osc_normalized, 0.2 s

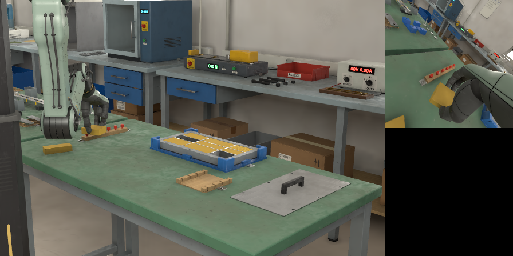R 365 387 79, 1 1 -100, 83 56 1, 51, tips 19 21 149, 30 91 150, 8 92 150, -13 50 68. Base. Camera -479 -1552 624, 54 80 -26, 83 -56 0

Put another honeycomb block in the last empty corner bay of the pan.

[0.139, -0.215, 0.126, 0.000, -0.002, -0.053, 0.37, 0.000, 0.000, 0.000, 0.000, 0.000, 0.000, 0.000, 0.000, 0.000, 0.000, 0.014, -0.008, 0.000, 0.000, 0.000]
